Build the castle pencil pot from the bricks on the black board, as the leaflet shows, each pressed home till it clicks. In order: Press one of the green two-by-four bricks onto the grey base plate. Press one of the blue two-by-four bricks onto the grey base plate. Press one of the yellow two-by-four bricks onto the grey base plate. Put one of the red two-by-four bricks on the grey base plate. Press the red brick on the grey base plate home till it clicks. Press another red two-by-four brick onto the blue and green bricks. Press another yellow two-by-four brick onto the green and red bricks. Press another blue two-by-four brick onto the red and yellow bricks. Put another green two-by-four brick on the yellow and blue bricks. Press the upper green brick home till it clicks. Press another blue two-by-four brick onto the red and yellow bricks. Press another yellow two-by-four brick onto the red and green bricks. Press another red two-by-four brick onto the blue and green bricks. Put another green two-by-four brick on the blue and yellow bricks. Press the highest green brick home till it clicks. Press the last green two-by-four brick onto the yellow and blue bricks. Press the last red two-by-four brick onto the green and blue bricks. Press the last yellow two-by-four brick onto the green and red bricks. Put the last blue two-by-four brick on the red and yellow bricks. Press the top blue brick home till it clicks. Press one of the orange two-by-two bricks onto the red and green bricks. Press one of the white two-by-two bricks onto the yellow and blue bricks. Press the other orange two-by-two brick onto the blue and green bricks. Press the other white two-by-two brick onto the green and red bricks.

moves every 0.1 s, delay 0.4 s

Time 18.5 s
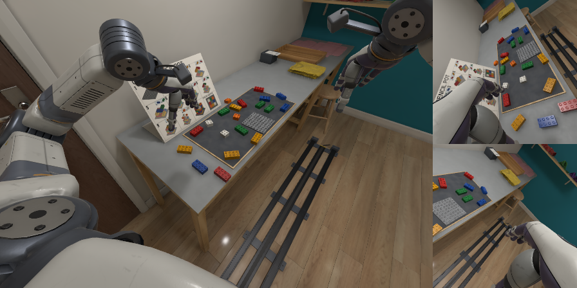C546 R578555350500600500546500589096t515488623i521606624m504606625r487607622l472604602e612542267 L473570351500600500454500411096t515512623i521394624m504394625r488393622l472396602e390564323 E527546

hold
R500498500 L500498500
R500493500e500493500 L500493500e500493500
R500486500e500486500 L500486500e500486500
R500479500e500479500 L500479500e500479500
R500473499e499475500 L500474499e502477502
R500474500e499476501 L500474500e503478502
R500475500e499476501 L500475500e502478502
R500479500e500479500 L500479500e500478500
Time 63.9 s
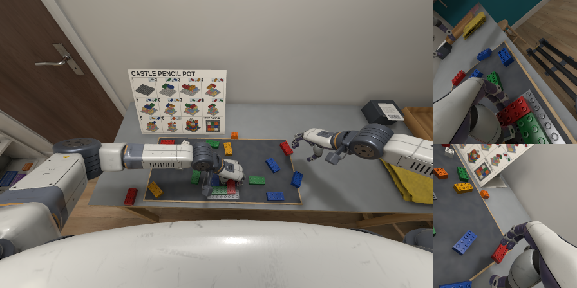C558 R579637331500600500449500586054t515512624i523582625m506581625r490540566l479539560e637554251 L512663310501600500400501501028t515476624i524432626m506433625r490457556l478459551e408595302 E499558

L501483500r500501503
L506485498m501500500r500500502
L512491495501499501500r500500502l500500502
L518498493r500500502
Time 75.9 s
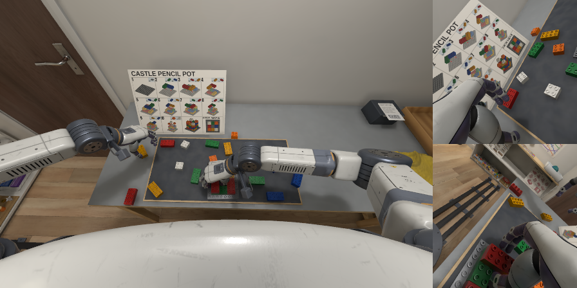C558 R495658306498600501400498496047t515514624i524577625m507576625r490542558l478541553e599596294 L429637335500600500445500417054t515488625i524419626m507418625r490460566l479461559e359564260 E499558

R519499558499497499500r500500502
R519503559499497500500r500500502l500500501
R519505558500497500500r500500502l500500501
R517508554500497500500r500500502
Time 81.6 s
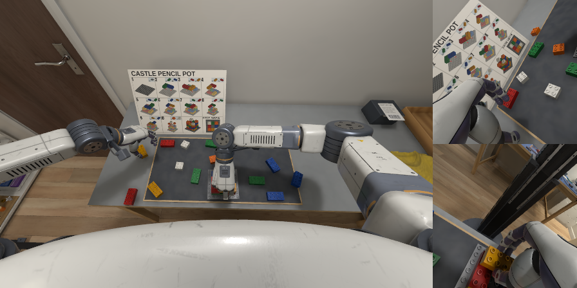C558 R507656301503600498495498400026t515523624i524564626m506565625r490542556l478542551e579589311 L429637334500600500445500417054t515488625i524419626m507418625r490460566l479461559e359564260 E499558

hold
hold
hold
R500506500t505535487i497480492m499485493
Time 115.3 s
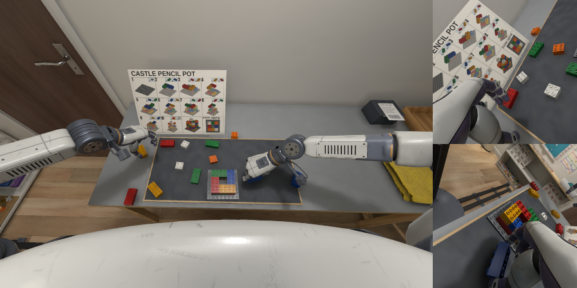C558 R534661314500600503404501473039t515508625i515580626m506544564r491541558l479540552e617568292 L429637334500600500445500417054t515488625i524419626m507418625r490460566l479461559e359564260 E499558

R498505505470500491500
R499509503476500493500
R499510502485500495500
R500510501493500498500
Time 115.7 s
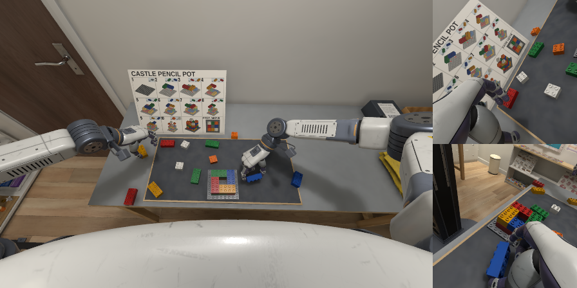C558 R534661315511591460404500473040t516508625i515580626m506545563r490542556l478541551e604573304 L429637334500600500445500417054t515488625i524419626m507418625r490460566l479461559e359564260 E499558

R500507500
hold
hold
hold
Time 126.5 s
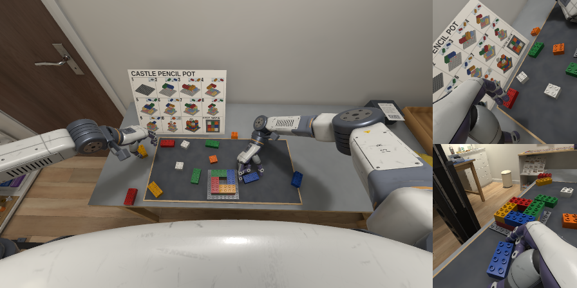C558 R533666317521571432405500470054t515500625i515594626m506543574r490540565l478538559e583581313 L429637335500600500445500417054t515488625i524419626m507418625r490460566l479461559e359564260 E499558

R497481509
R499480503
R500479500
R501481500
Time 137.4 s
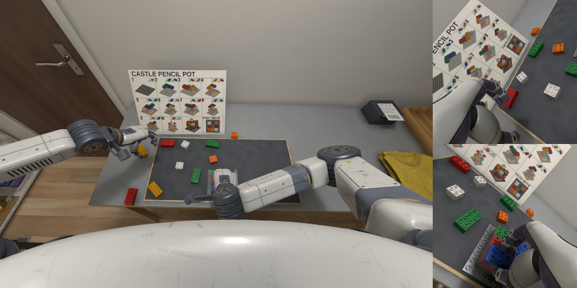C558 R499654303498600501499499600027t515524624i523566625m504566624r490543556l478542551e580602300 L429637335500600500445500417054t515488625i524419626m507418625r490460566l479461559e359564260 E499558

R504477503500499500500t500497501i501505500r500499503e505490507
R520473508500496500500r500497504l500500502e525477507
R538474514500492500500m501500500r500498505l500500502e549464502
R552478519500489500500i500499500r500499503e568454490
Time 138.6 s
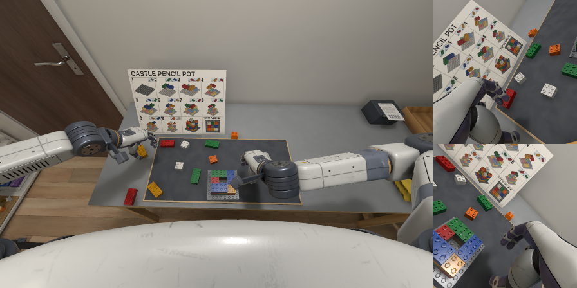C558 R528639312499600500480500598055t514512625i524581626m506581625r490540566l478539558e616575290 L430636331500600500443500418054t515488625i524419626m507418625r490460566l479461559e358562258 E499558

R558497521500489500500 L505536468499506500500
R555499521500490500500 L503531480
R549500519500491500500 L502524490500502500500
R537503514501492500500 L501514497
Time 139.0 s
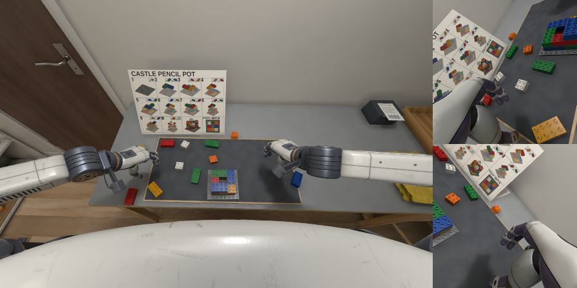C558 R551636321500600500467500594055t514512625i524581626m506581625r490540566l478539559e632559269 L432644314500600501435500424054t515488625i524419626m507418625r490460566l479461559e356561251 E499558

R525506509501494500500
R513505504500496499500
hold
hold
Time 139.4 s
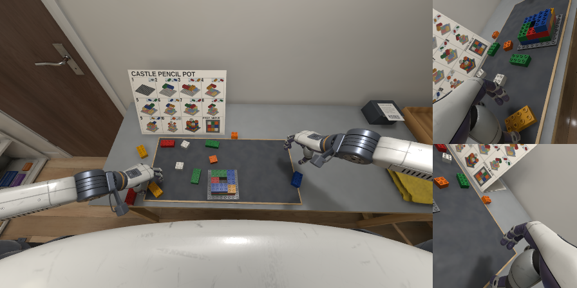C558 R574636329499600500453500588055t514512625i524581626m506582625r490540566l478539559e637552253 L434657304500600500431500428054t515488625i524419626m507418625r490460566l479461559e357565251 E499558

hold
hold
L499507500t500493500i500505500m500505500
L498513499
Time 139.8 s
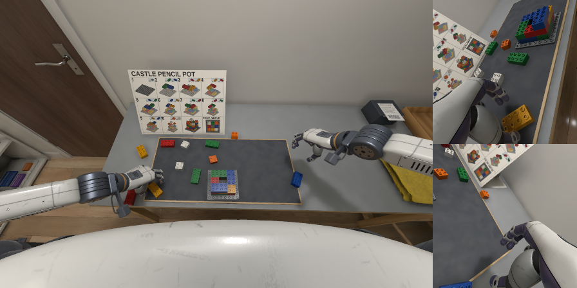C558 R579637330500600500449500586055t514512625i524581626m506582625r490540566l478539559e637551252 L434657304500600500431500428054t515488625i524419626m507418625r490460566l479461559e357566250 E499558

L499517499i500505500m500505500
L500515500t500494500i500505500m500505500
L500511500i500506500m500505500
L500507500t500495500i500506500m500505500
Lt500494500i500506500m500505500
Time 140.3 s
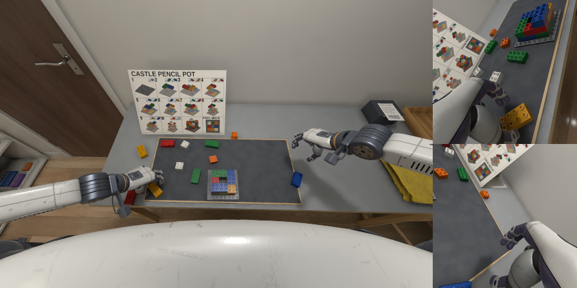C558 R579637330500600500449500586055t514512625i524581626m506582625r490540566l478539559e637552252 L434660304500600500431500428045t515483625i524423626m507422625r490460566l479461559e358567251 E499558

Lt500494500i500506500m500505500
Lt500498500i500501500m500505500
Lt500496499i500502500m500501500
Lt501487497i499506498m499504498r500500499l500499499
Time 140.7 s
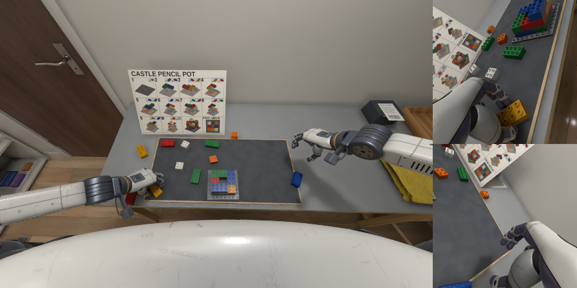C558 R579637330500600500449500586055t514512625i524581626m506582625r490540566l478539559e637552252 L434664304500600500431500428033t515477625i524430626m507428625r490460566l479461559e358569251 E499558

L500500500t502479494i499511497m499508497r500500497l500500498
L500494500t503474492i498513496m499511496l501500497
L501485500500501499500m500511496r500500497l501500497
L508475501500504499500i498514496r500500497
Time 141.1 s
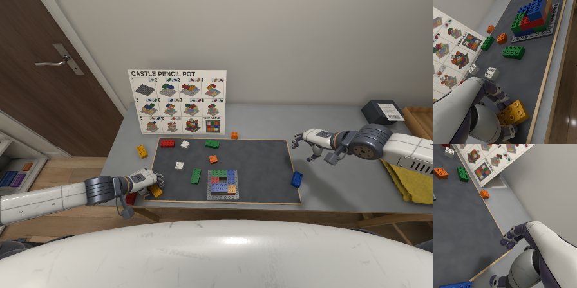C558 R579637330500600500449500586055t514512625i524581626m506582625r490540566l478539559e637552252 L434665304500600500431500428029t515475625i524432626m507431626r490460566l479461559e358570251 E499558

L518469503500508500500r500500497l500500498
L533470506500514500500r500500497l500500498
L544474509500518500500
L551481510500519500500r500499497l500499498
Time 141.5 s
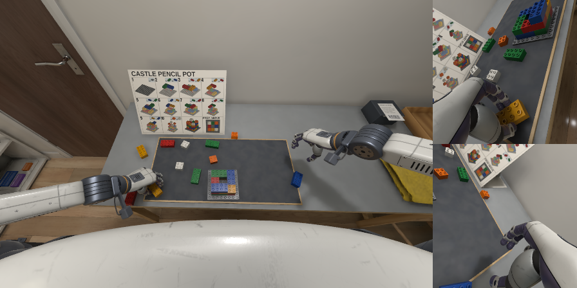C558 R579637330500600500449500586055t514512625i524581626m506582625r490540566l478539559e637552252 L434661304500600500430500429026t515473625i523432626m506432625r490460562l479461556e358568251 E499558

L553484510500519500500e519521545
L554487509500518500500e524520549
L555488509500518500500r499499499l500499499
L556490510500519500500
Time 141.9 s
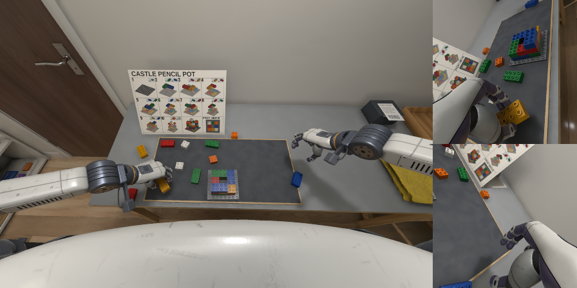C558 R579637330500600500449500586055t514512625i524581626m506582625r490540566l478539559e637552252 L447650306500600500418500443026t515473625i523433626m507432625r490460559l479461554e359568257 E499558

L555493510500519500500
L555495510500519500500m499511496r500499499l500499499
L553497509500519500500
R500500500 L546501508500518500500
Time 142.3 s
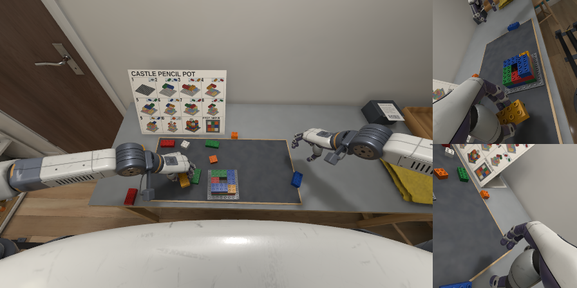C558 R579637331500600500449500586055t514512625i524581626m506582625r490540566l478539559e637552252 L468645310500600500407500464026t515473625i523433626m507432625r490459557l478459552e368576274 E499558

L534506506500514499500
L519508503500508499500
L507507501
L500504500500501500500
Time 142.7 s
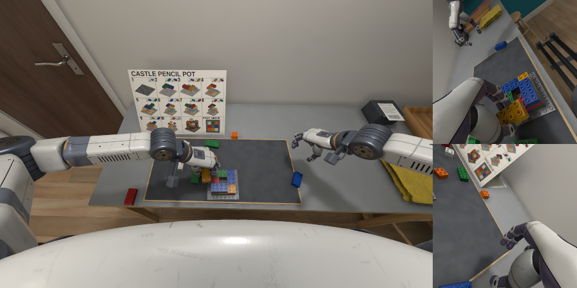C558 R579637330500600500449500586055t514512625i524581626m506582625r490540566l478539559e637552252 L489644313500600500401500490026t515473625i523433626m506432625r490458556l478458551e384581293 E499558

L499502500
hold
hold
L500508501500499500500
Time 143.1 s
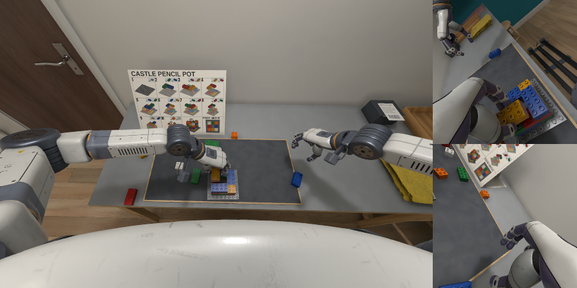C558 R579637331500600500449500586055t514512625i524581626m506582625r490540566l478539559e637552252 L496646314500600500400500500026t515473625i523433626m506432625r490458556l478458551e393583300 E499558

L499515501e501504499
L499516499
L499511498
L500506498
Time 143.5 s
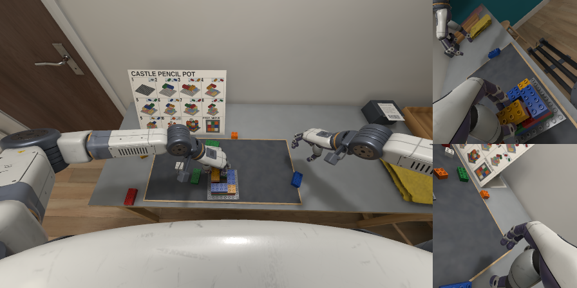C558 R579637330500600500449500586055t514512625i524581626m506582625r490540566l478539559e637552252 L495647315500600500400500500026t515473625i523433626m506432625r490458556l478458551e393584300 E499558

L500504499t502476492r500499500
L500503500
L500503500
hold
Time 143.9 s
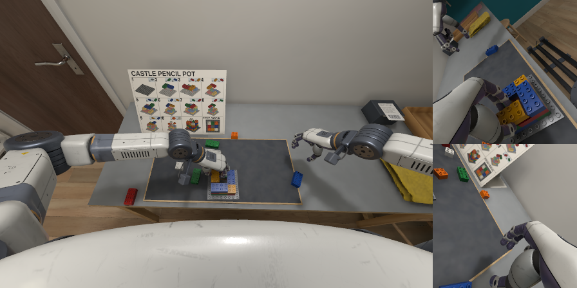C558 R579637330500600500449500586055t514512625i524581626m506582625r490540566l478539559e637551252 L495652314500600500400500499026t515473625i523433626m506432625r490458556l478458551e393585300 E499558

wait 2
L500506500t503465486i498519494m500516493
L500510500t505458480i498523492m499520491
L500513500t505457480
L500515500
L500515500
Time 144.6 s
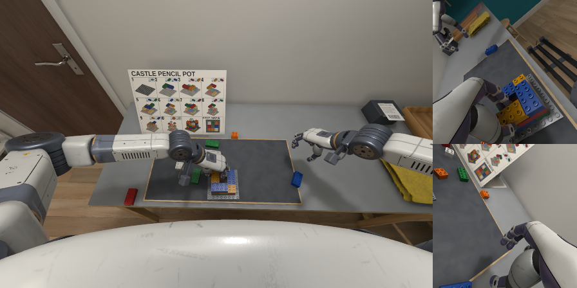C558 R579637331500600500449500586055t514512625i524581626m506582625r490540566l478539559e637552252 L495653314500600500400500499026t515474625i523433626m506432625r490457556l478458551e393586300 E499558

L499515500t506456479
L499515500
hold
hold
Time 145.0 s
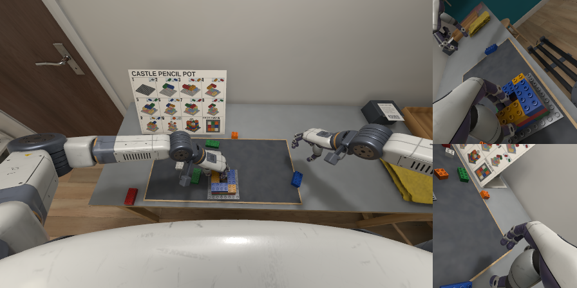C558 R579637331500600500449500586055t514512625i524581626m506582625r490540566l478539559e637552253 L496654315501600500400501499025t515474625i525434625m506434624r490457556l478458551e394587300 E499558

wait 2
L499507500t502476493i498511497m500509497
L498502500t500499500i500501500m500501500
L499500500t500502500i500498500m500498500
Lt500504500i500496500m500496500
Lt500510499i500490500m500489500r500501502l500501501
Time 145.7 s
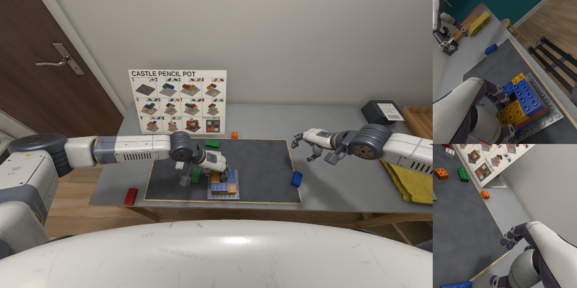C558 R579637331500600500449500586055t514512625i524581626m506582625r490540566l478539559e637552253 L496654315501600500400501499025t515475625i525435625m505435623r490457556l478458551e394587300 E499558

L499498500t501514499i500485500m500484501r500501504l500500503
L498489501500498500500t501509499i499489500m500490501l500501503
L495481504500496500500t500503500i499495500r500501506l501502506
L486482512500487500500t500499500
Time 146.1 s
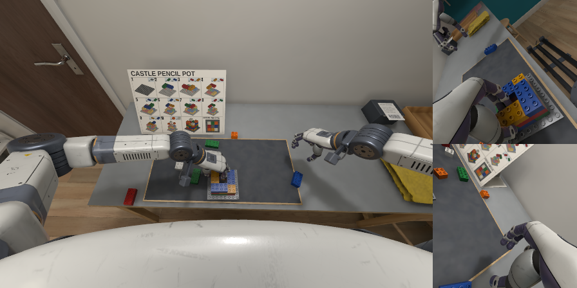C558 R579637330500600500449500586055t514512625i524581626m506582625r490540566l478539559e636551252 L495654314500600500400500499031t514478625i525432625m506432624r490457556l478458551e393586299 E499558

L475488520500477500500r500501505l500500503
L464494528500470500500m501500500r500500502l500500502
L458498532500468500500r500500502
L456500536500468500500
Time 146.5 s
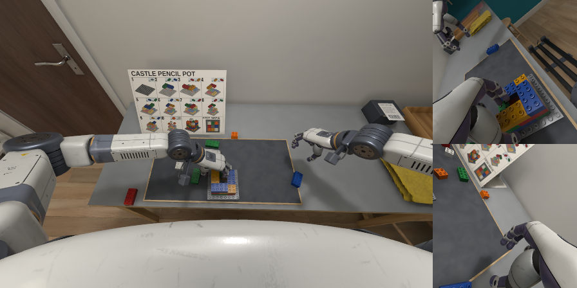C558 R579637330500600500449500586055t514512625i524581626m506582625r490540566l478539559e637551252 L494650315500600500400500497056t515489624i524418625m506418625r490459561l478460555e392585299 E499558

L455502536500468500500
L455503537500468500500e484497481
L454504537500467501500
L454505537500468501500
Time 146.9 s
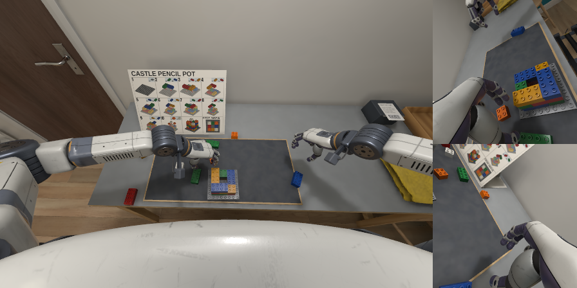C558 R579637331500600500449500586055t514512625i524581626m506582625r490540566l478539559e637551252 L483647324500600500407500463055t515488624i524418625m506418625r490459566l478461559e383584291 E499558

L454507537501468501500
L455508536501468500500
L457510534501468500500
L462511531500470501500
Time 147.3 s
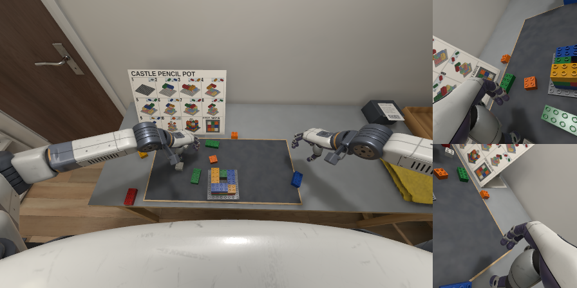C558 R579637331500600500449500586055t514512625i524581626m506582625r490540566l478539559e637551252 L465648338500600499431500428055t515488624i524418625m507418625r490459566l478461559e376583284 E499558

L469513526500473501500
L479512518500480501500
L487512510501487500500e505506502
L495507504501494500500
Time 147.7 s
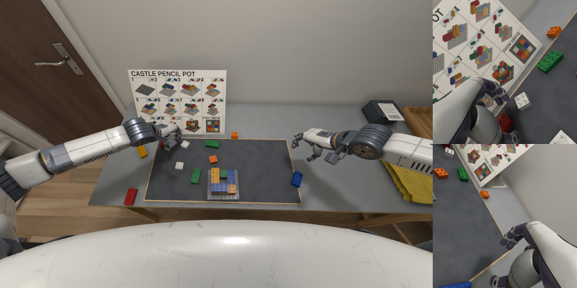C558 R579637331500600500449500586055t514512625i524581626m506582625r490540566l478539559e637552252 L448651352501600500467500406055t515488624i524418625m507418625r490459566l478461559e375585279 E499558

hold
hold
hold
L500510500500498501500t500495500i500505500m500505500
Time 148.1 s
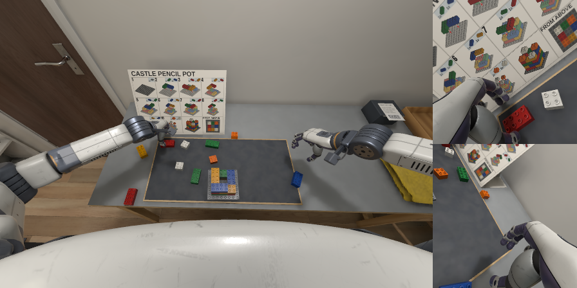C558 R579637330500600500449500586055t514512625i524581626m506582625r490540566l478539559e637552252 L438655360500600500495500400055t515488624i524418625m507418625r490459566l478461559e377589280 E499558

L500518499500496501500
L500522499t500495500i500505500m500505500
L500516500t500496500i500505500m500504500
L500511500t500496500i500505500m500504500
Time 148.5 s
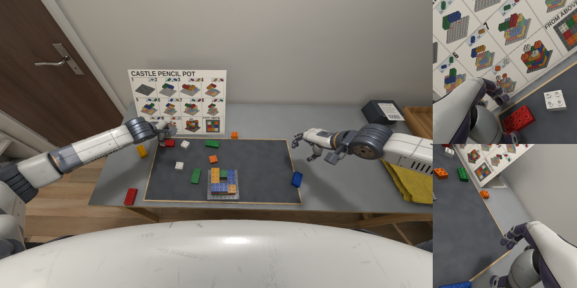C558 R579637331500600500449500586055t514512625i524581626m506582625r490540566l478539559e637551252 L438656360500600500497500400054t515488624i524419625m507419625r490459566l478461559e377589280 E499558

L500507499i500505500m500504500
L501504500t500497500i500505500m500504500
Lt500497500i500505500m500504500
Lt500496500i500505500m500504500
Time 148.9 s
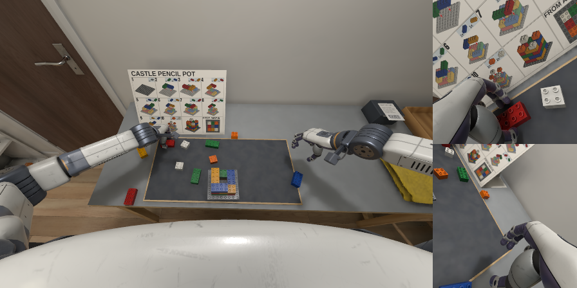C558 R579637330500600500449500586055t514512625i524581626m506582625r490540566l478539559e637551252 L438663360500600500501500400041t515482624i524426625m507425625r490459566l478461559e380592280 E499558

Li500505500m500504500
Lt499500500i500501500m500504500
L499499500t500501500m500504500
L499492500t500496499i499503499m500501499
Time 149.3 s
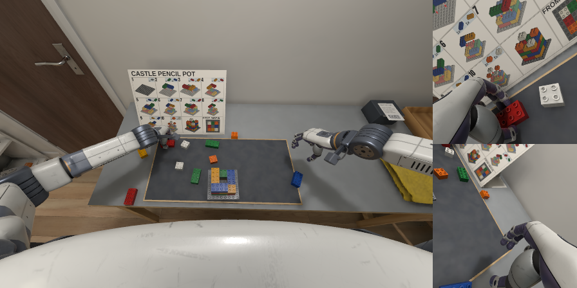C558 R579637331500600500449500586055t514512625i524581626m506582625r490540566l478539559e637551252 L438665360500600500501500400032t515478624i524432625m507430625r490459566l478461559e380593280 E499558

L501484499t501486497i499508498m499504498r500500498l501500498
L510474494t502478495i499511497m499507497r500500497
L520470488t502477494i499512497m499509497r500500497l501500497
L534472480m500510497r500500497e505499507
